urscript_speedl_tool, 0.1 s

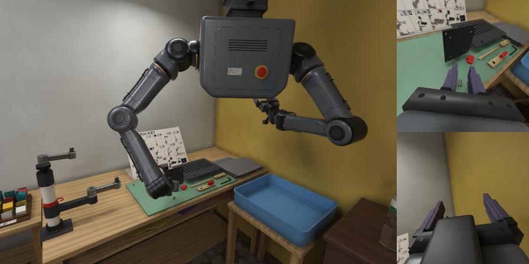R 392 108 1220, -10 -39 92, 99 -6 9, 94. L -117 540 936, 11 47 88, 99 0 -13, 26. Base. Camera 1394, 1 26 97, 100 -2 0

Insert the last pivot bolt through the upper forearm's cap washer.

speedl(in_tool([0.000, 0.000, 0.000, 0.00, 0.00, 0.00]), a=5) # right
rq_move(0) # right
speedl(in_tool([-0.120, 0.018, 0.072, 0.00, 0.00, 0.00]), a=5) # left
rq_move(184) # left
set_base([0.000, 0.000, 0.00])
